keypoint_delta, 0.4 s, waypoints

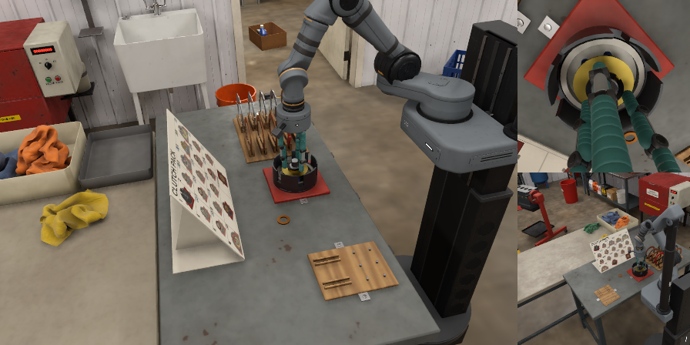R 66 794 1094, 1 100 0, 99 -1 12, 48. Base. Camera 1753, -4 60 80, 100 6 0

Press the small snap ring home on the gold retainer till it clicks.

R499514500511499501493499499 B500500500
